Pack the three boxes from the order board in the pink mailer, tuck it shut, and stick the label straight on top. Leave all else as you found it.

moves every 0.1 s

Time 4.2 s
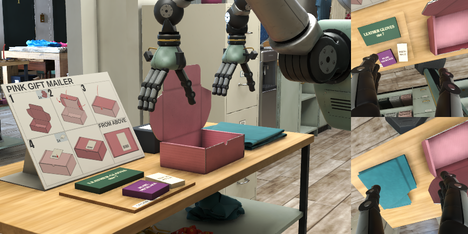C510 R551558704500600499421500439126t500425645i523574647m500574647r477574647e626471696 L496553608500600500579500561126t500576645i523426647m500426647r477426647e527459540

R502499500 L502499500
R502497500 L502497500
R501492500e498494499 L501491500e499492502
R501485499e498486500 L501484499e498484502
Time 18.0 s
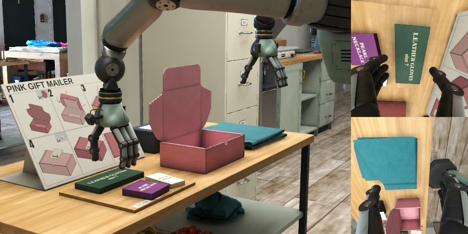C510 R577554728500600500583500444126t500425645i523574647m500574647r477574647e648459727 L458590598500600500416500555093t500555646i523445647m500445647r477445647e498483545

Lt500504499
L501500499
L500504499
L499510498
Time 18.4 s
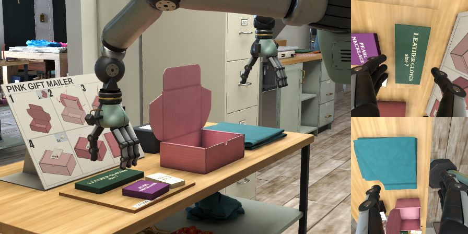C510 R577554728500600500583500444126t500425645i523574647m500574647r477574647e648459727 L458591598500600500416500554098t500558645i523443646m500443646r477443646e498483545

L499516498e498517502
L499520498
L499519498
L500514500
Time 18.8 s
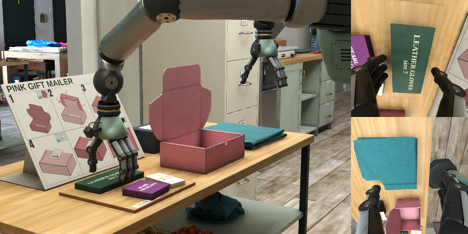C510 R577554728500600500583500444126t500425645i523574647m500574647r477574647e648458727 L457599597500600499416500554099t500559645i523443646m500443646r477443646e497490546

L501507500
hold
hold
Lt500495499i500504500m500504500r500504500
L501499499t500492499i500508500m500508500r500508500
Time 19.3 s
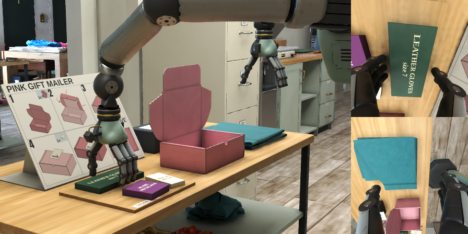C510 R577554728500600500583500444126t500425645i523574647m500574647r477574647e648458727 L457601597500600499416500554097t500558645i523443646m500443646r477443646e497491546

Lt500489500i500511500m500511500r500511500
Lt500491500i500511500m500511500r500511500
Li500506500m500506500r500506500
Lt500501500i500502500m500502500r500502500
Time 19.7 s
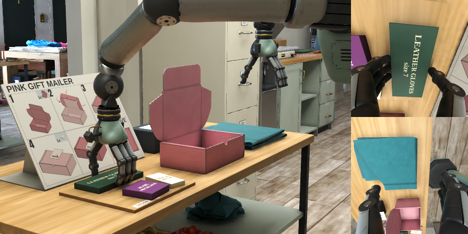C510 R577554728500600500583500444126t500425645i523574647m500574647r477574647e648458727 L457601597499600499416500554081t500551645i523452646m500452646r477452646e497491546

Lt500492500i500505500m500505500r500505500
Lt500482500i500509500m500510500r500510500
L501500499500501500500t500479499i500510500m500511500r500511500
Lt500476498i500515499m500515499r500515499
hold
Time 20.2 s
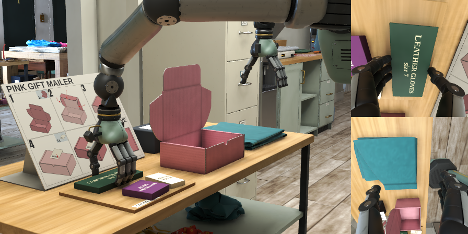C510 R577554728500600500583500444126t500425645i523574647m500574647r477574647e648458727 L457601597499600500417499555078t500550645i523454646m500454646r477454646e497491546

hold
hold
L502492500
L505482500
L515475500t500478497i500511499m500511499r500511499
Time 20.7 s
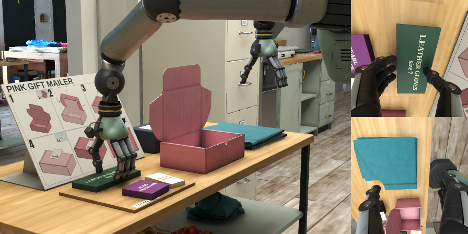C510 R577554728500600500583500444126t500425645i523574647m500574647r477574647e648459727 L458597597499600500417499555052t500534644i523465646m500465646r477465646e498488545

L527471501t500505501i500497501m500497501r500497501
L540469504t500514501i500491501m500491501r500492501
L538477504t500516502i500490501m500490501r500490501
L521489502
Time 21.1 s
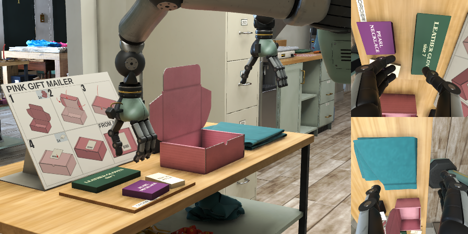C510 R577554728500600500583500444126t500425645i523574647m500574647r477574647e648458727 L472586599499600500417499555062t500539645i523460647m500460647r477460646e499482537

hold
hold
hold
hold
